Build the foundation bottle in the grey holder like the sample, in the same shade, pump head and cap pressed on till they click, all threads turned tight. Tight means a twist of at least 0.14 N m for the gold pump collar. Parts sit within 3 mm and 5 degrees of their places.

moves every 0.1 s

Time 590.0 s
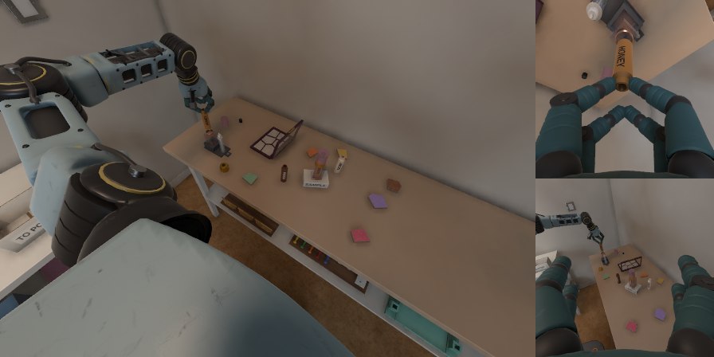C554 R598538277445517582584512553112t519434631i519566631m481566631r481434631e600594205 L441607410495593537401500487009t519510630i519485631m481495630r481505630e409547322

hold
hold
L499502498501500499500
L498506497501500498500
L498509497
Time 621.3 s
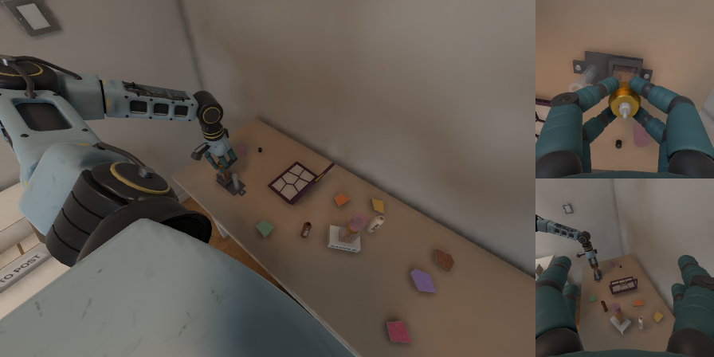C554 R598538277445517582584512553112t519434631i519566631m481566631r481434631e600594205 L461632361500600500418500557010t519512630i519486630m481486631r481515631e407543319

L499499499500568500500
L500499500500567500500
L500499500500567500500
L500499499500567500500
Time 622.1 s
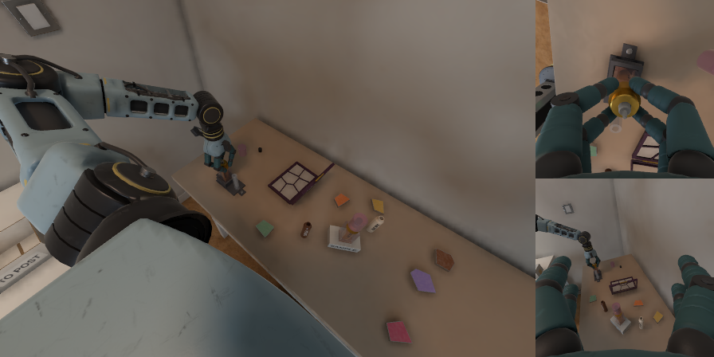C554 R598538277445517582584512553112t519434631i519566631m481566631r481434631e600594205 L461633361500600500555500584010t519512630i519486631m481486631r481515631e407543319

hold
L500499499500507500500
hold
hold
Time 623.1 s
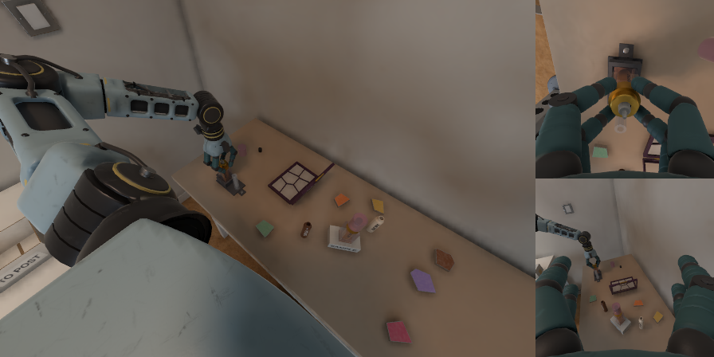C554 R598538277445517582584512553112t519434631i519566631m481566631r481434631e600594205 L461632361500600500561500580014t520514630i519484631m481483631r481517631e407543319

L499499499501465500500t499509500i500493500m500493500r500507500e500503500
L499499499501449500500t499506500m500494499r500504500
L499500499500438500500i500498500m500498500r500501500
L499500498500431500500
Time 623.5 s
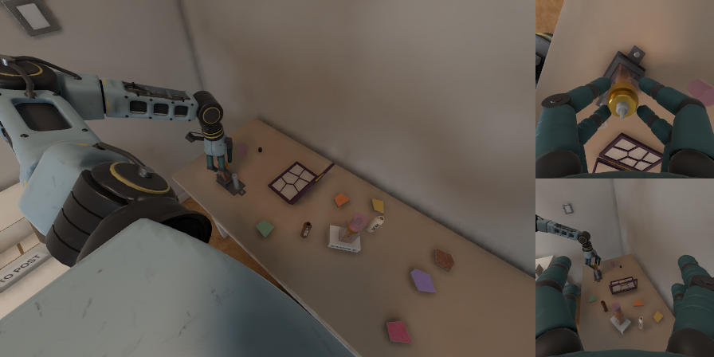C554 R598538277445517582584512553112t519434631i519566631m481566631r481434631e600594205 L461632362500600500505500600029t519522631i519477631m481477631r481523631e407543319

L500500498500429500500m500501500
L500499498500428500500m500501500
L500499499500428500500
L500499499500428500500
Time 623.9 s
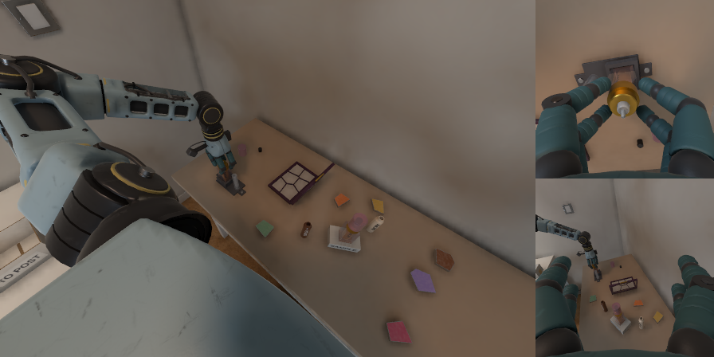C554 R598538277445517582584512553112t519434631i519566631m481566631r481434631e600594205 L461632361500600500438500578028t519522631i519478631m481477631r481522631e407543319

L500499499500428500500
L500499498500428500500
L500499498501428500500
L500499498501428500500
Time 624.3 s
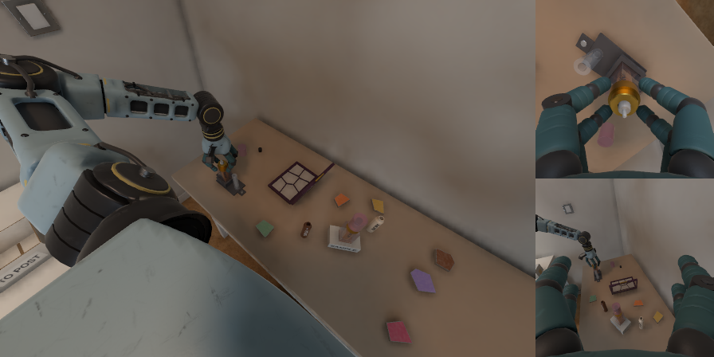C554 R598538277445517582584512553112t519434631i519566631m481566631r481434631e600594205 L461632361499600500400499497028t519522631i519478631m481478631r481522631e407543319

L500499499501428500500
L500500499500428500500e499504500
L500500499500428499500
L500499499500428499500
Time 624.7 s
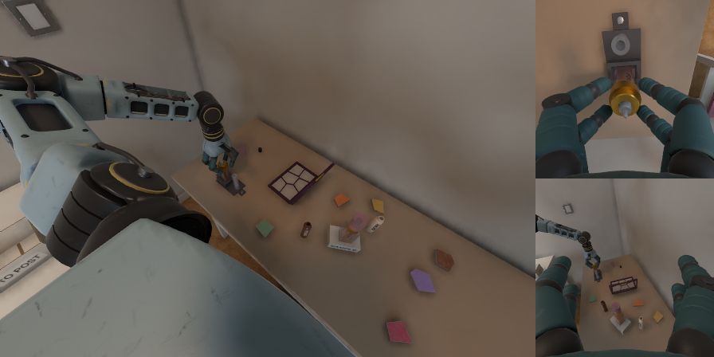C554 R598538277445517582584512553112t519434631i519566631m481566631r481434631e600594205 L461633361500600500435500424028t519522631i519478631m481478631r481522631e407543319

L500499499501428500500
L501499499501428500500
L501499499501428500500
L501499499500428500500
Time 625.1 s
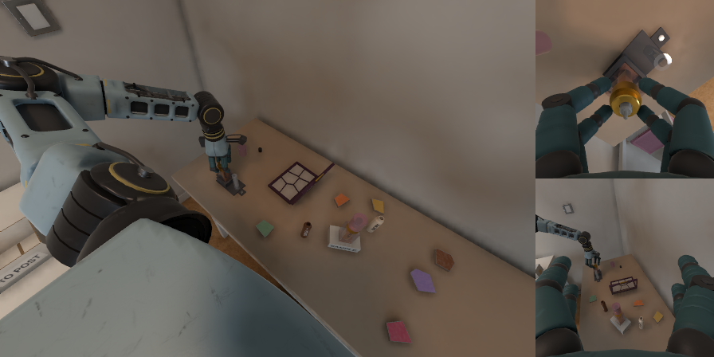C554 R598538277445517582584512553112t519434631i519566631m481566631r481434631e600594205 L461632361500600500512500401028t519522631i519478631m481478631r481522631e407543319

L500499499500428500500
L500500500500428500500
L499500500501428500500
L499500499501428500500
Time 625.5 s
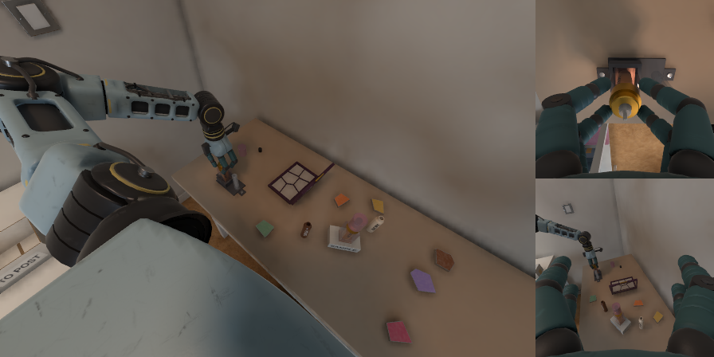C554 R598538277445517582584512553112t519434631i519566631m481566631r481434631e600594205 L461633361499600500581500442028t519522631i519478631m481478631r481522631e407544319

L499499499501429500500
L500499499500434500500
L500499499500444500500
L500499499500462500500
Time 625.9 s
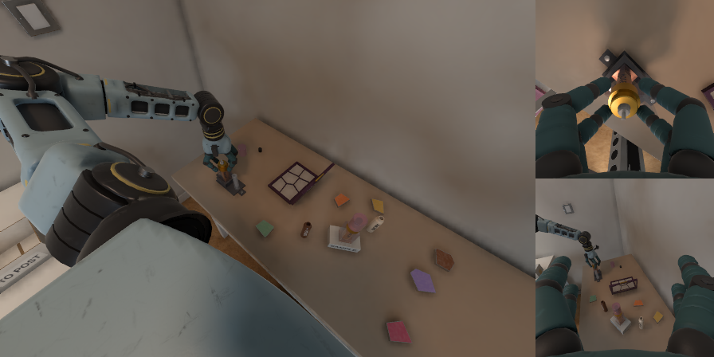C554 R598538277445517582584512553112t519434631i519566631m481566631r481434631e600594205 L461632361500600500600500504028t519522631i519478631m481478631r481522631e407543319

hold
hold
hold
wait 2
Lt500496500i500504500m500505500r500495500
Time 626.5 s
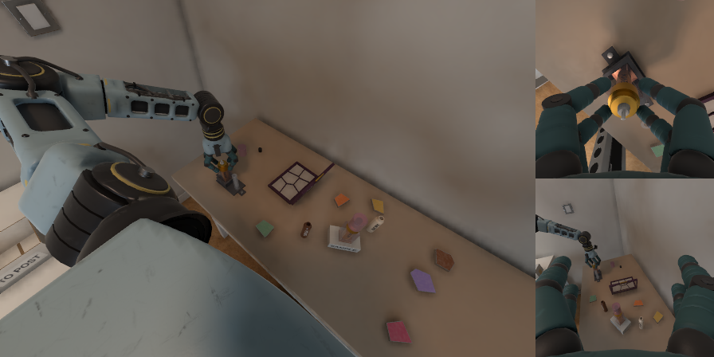C554 R598538277445517582584512553112t519434631i519566631m481566631r481434631e600594205 L461632361500600500598500521028t519522631i519478631m481478631r481522631e407543319

L500500499500501500500
Li500504500
L500500499500502500500t500496500i500504500m500505500r500495500
L500499499501502500500i500504500m500500501r500495500
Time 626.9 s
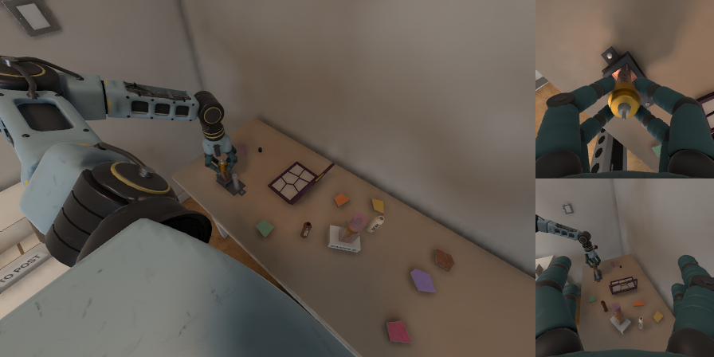C554 R598538277445517582584512553112t519434631i519566631m481566631r481434631e600594205 L461633361500600500598501520019t519518631i519482631m481482631r481517631e407544320

L500499499501503500500t500496500i500504500m500499500r500501500
L499499499500504500500t500496501i500504501m500499500r500501500
L499499499500508500500i500499500
L500499499500521500500i500499500
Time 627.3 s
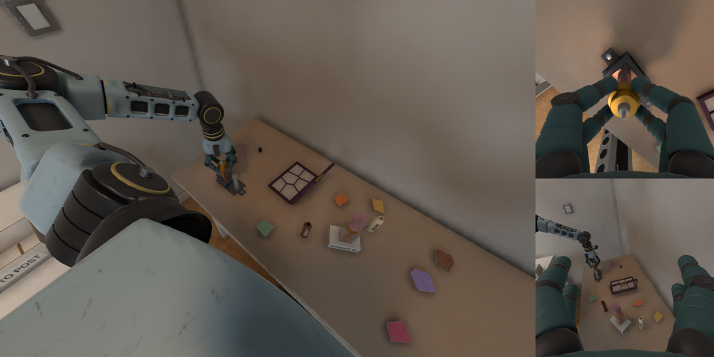C554 R598538277445517582584512553112t519434631i519566631m481566631r481434631e600594205 L461632361500600500599500515013t519514631i519484632m481481631r481518631e407543319

L500500499500535500500t500498499i500506498m500507498r500493498
L500500499500550500500t500496497i500511496m500512496r500488496e498504499
L500500499500561500500t500496497i500511496m500512496
L500499499500567500500t500495498i500510496m500511496r500488496
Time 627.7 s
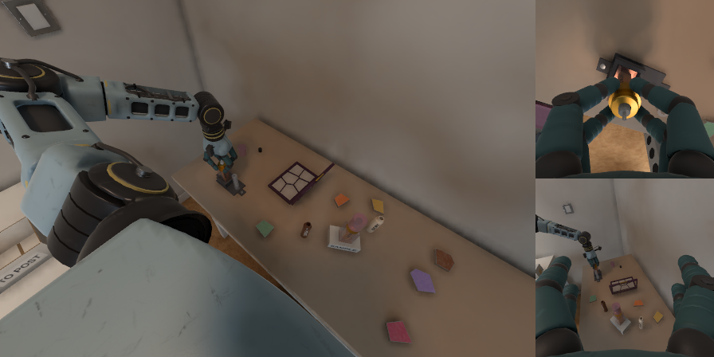C554 R598538277445517582584512553112t519434631i519566631m481566631r481434631e600594205 L461633361500600500590500457009t519512630i519487630m481484631r481516631e407544319

L500499498500570500500t500495498i500511496m500512496r500487495
L500499498500570500500t500494498
L499499499500570500500
L499499499500570500500i500510496
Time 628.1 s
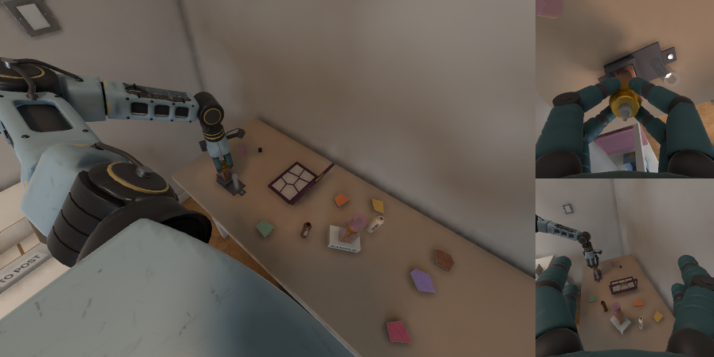C554 R598538277445517582584512553112t519434631i519566631m481566631r481434631e600594205 L461633361500600500532500405007t519512630i519488630m481485631r481516631e407544319

L499499499500571500500
L499499498499571500500
L499499498499571501500
L499499499500570501500
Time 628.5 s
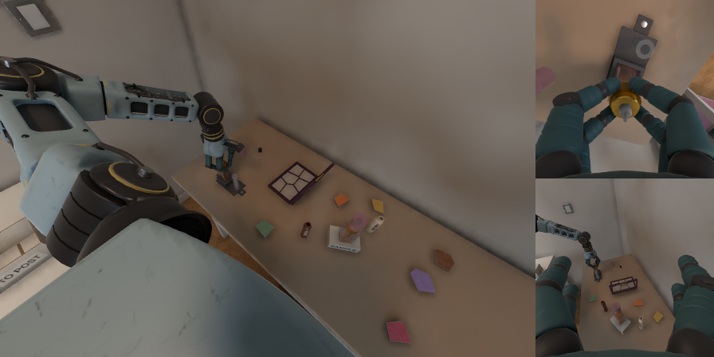C554 R598538277445517582584512553112t519434631i519566631m481566631r481434631e600594205 L461633361500600500453500412007t519512630i519488630m481485631r481516631e407544319

L499500499500570500500
L499499499500570500500
L499499499500571500500
L499499500500571500500
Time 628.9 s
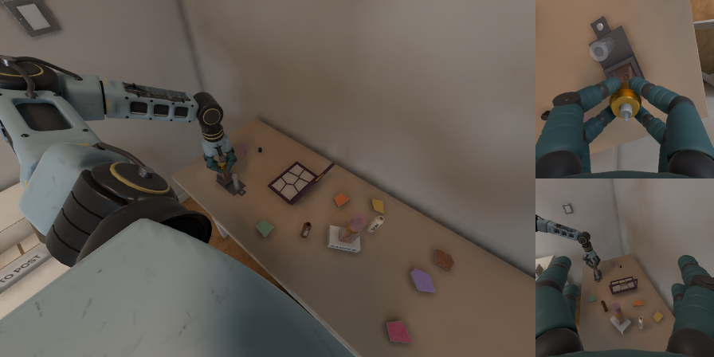C554 R598538277445517582584512553112t519434631i519566631m481566631r481434631e600594205 L461633361500600500404500473007t519512630i519488630m481485631r481516631e407543319

L500499500500571500500
L500499500500570501500
L500500500500570501500
L500500500500570500500
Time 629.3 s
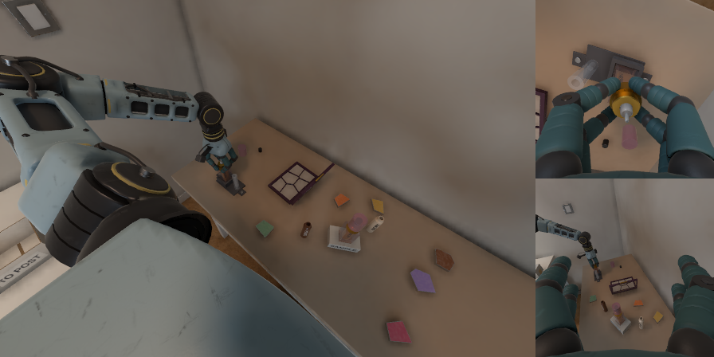C554 R598538277445517582584512553112t519434631i519566631m481566631r481434631e600594205 L461633361500600500414500551007t520511630i519488630m481486630r481516631e407543320

L500500500500570500500t499496499i500508497m500509497r500489496
L500500499500564500500t499498499i500507497m500507497r500490496
L500499499500555500500m500506497e500503500
L500499499500537500500t498499499i500508497m500507497r500489496
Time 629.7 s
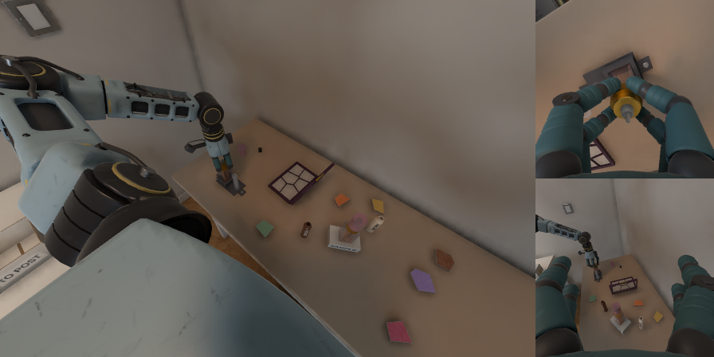C554 R598538277445517582584512553112t519434631i519566631m481566631r481434631e600594205 L461633361500600500467500594004t520508629i519488630m481486630r481517631e407543320

Li500509496m500509496r500487495
Lt498498499i500510496m500510496r500486495
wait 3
Lt499501500i500506497m500507497r500488496
Lt499510502i500496500m500497500r500498499
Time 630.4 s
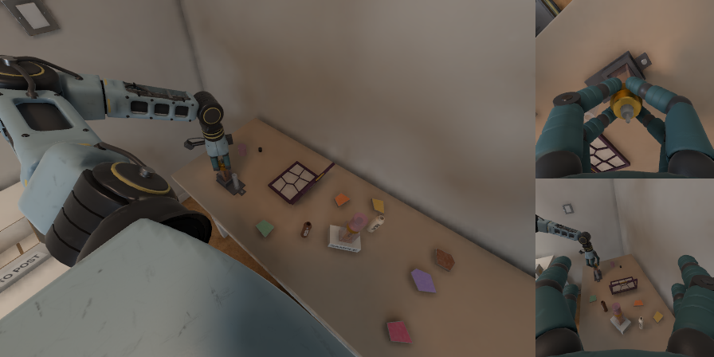C554 R598537277445517582584512553112t519434631i519566631m481566631r481434631e600594205 L461633361500600500476500597003t520508629i519489630m481487630r481517631e407543319

Lt499519502i500484501m500486501r500510500
Lt499522502i500480501m500482501r500514500
Lt499518501i500480501m500482501r500515500
L499499499500501500500t499508501i500489501m500490501r500509500
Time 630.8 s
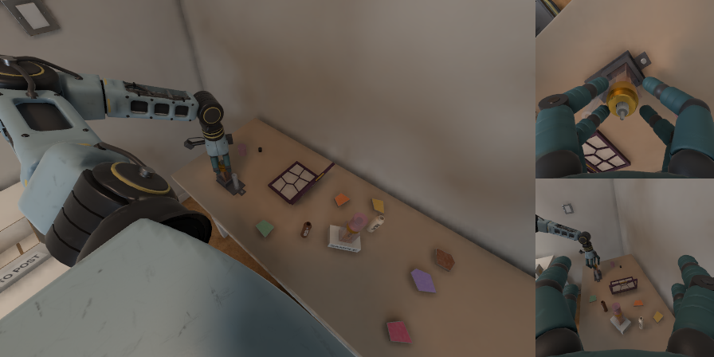C554 R598538277445517582584512553112t519434631i519566631m481566631r481434631e600594205 L461633362500600500477500597040t519529631i519472631m481472631r481528631e407543319

Li500496500m500496500r500503500
hold
L500500499t500499500m500501500
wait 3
L500495499
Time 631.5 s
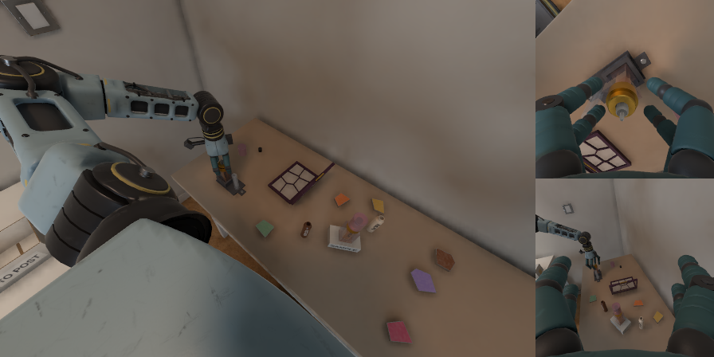C554 R598537277445517582584512553112t519434631i519566631m481566631r481434631e600594205 L461633362500600500478500597047t519531631i519468631m481469631r481531631e407543319

L500486498
L500473499
L500457499
L505456505500496500500
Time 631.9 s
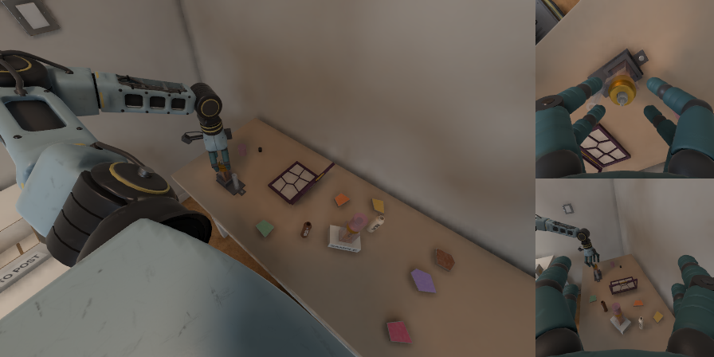C554 R598537277445517582584512553112t519434631i519566631m481566631r481434631e600594205 L461625361500600500478500597047t519531631i519468631m481469631r481531631e406540317

L514467517500490500500
L523486529500484500500
L529501537500480500500
L531510540500479500500
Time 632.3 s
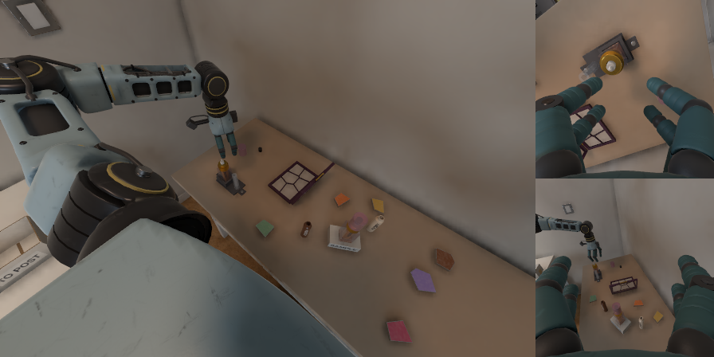C554 R598538277445517582584512553112t519434631i519566631m481566631r481434631e600594206 L467618370500600500464500593047t519531631i519468631m481469631r481531631e409547323

L531515540501478500500e534547529
L531517539501478500500e539543526
L531518538501478500500
L530521537501478500500
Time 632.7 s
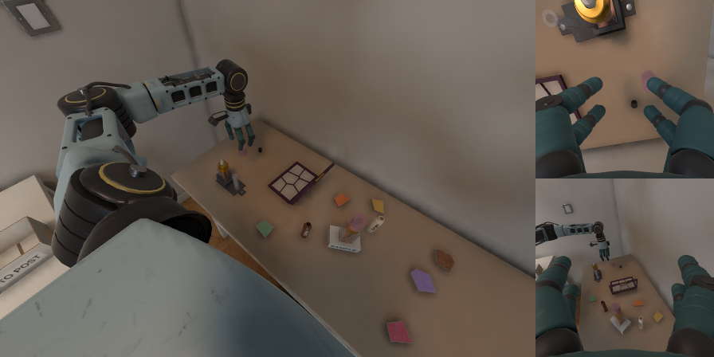C554 R598538277445517582584512553112t519434631i519566631m481566631r481434631e600594205 L476623381500600499444501583047t519531631i519468631m481469631r481531631e421562331

L529523537502477500500
L528525536502478500500
L528527535502478500500
L526529532501478500500
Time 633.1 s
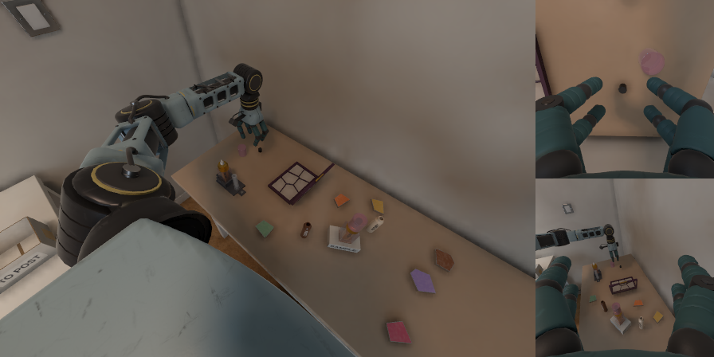C554 R598538277445517582584512553112t519434631i519566631m481566631r481434631e600594205 L486631394500600499425501566047t519531631i519468631m481469631r481531631e438572337

L523531529501479500500
L517529522502482501500
L510524514502487501500
L504517507502491501500
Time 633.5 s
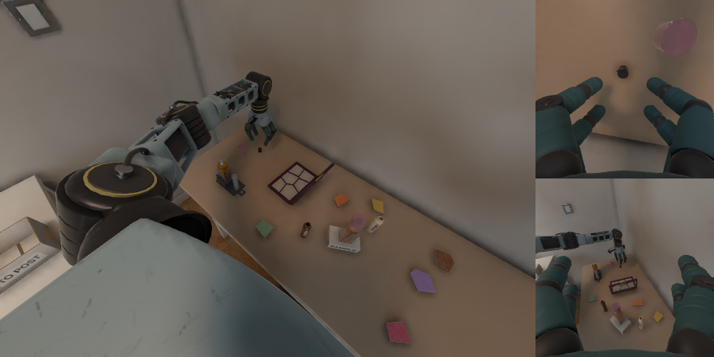C554 R598538277445517582584512553112t519434631i519566631m481566631r481434631e599594205 L493641404500600499411501546047t519531631i519468631m481469631r481531631e454575339

hold
L500503500
hold
hold
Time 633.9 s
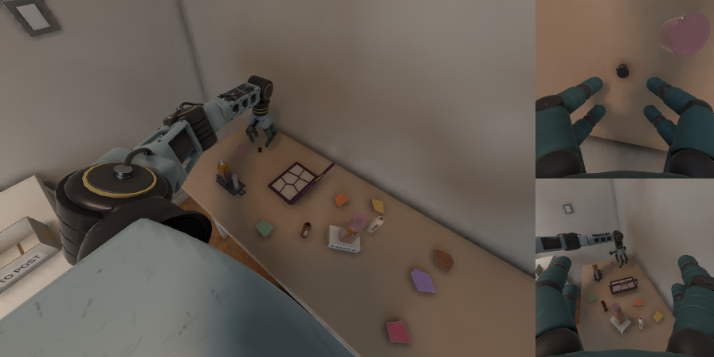C554 R598538277445517582584512553112t519434631i519566631m481566631r481434631e599594205 L494644405500600500409500542047t519531631i519468631m481469631r481531631e456576339

L500505497t500497500i500504500m500503500r500497500
L500510496501501500500t500495499i500506499m500507499r500493499
L500513496t500497500i500503500m500503500r500497500
L500512497t500494499i500508499m500509499r500491499
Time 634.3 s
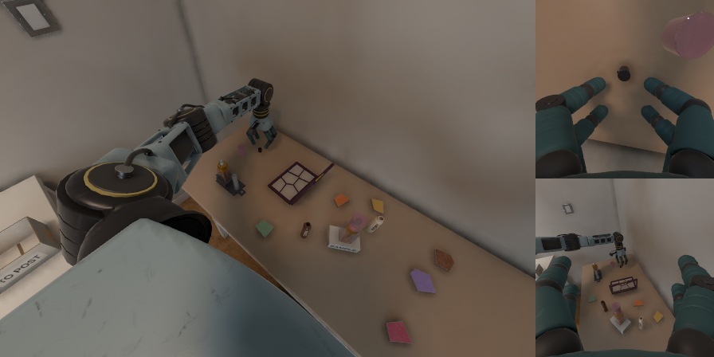C554 R598538277445517582584512553112t519434631i519566631m481566631r481434631e599594205 L494647404500600500409500543039t519528631i519472630m481473631r481527631e456577338

L500508498t500501500i500500501m500499500r500501500
Lt500501500
hold
hold
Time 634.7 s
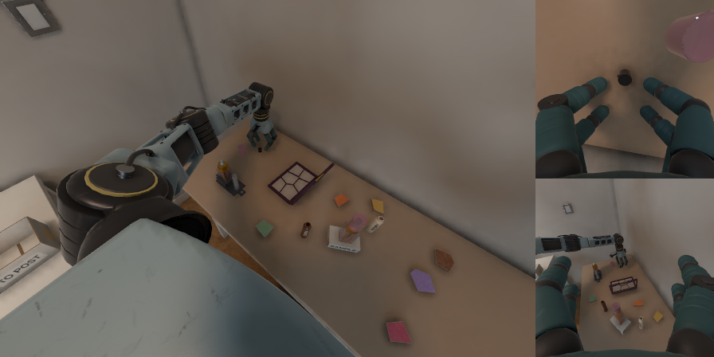C554 R598538277445517582584512553112t519434631i519566631m481566631r481434631e599594205 L494649404500600501410500543039t519528631i519473631m481472631r481528631e457578338

L499499498i500499500
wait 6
L499498499
hold
hold
hold
L499504498500500499500t500495500i500505500m500504500r500496500
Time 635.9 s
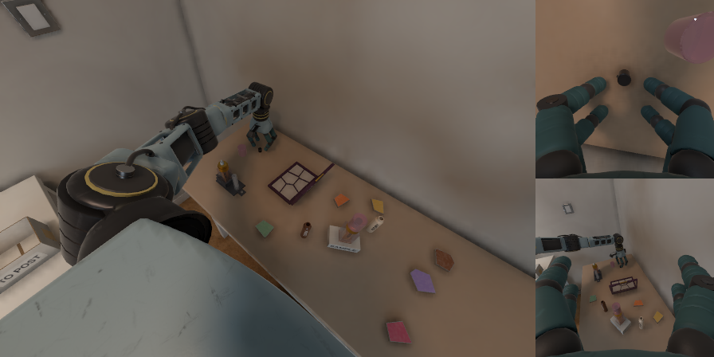C554 R598538277445517582584512553112t519434631i519566631m481566631r481434631e599594205 L494649404500600501410500543039t519528631i519472631m481472631r481528631e457578338

L499509498
Lt500495500i500505500m500504500r500496500
L500505498t500495500i500505500m500504500r500496500
Lt500495500i500505500m500504500r500496500
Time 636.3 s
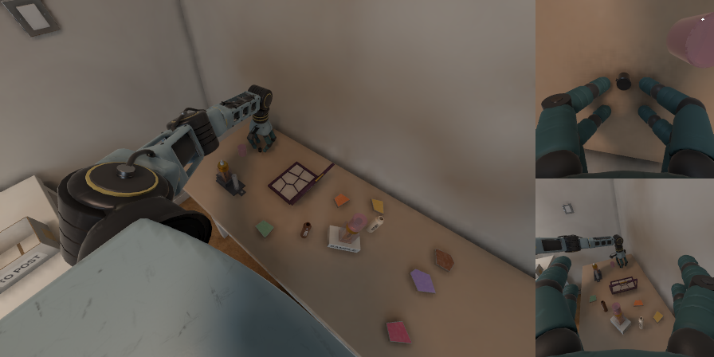C554 R598538277445517582584512553112t519434631i519566631m481566631r481434631e599594205 L493651404501600500410500543029t519522631i519477631m481476631r481524631e457579338

Lt500495500i500505500m500504500r500496500
Lt500495500i500505500m500504500r500496500
Lt500495500i500505500m500504500r500496500
Lt500495500i500505500m500504500r500496500
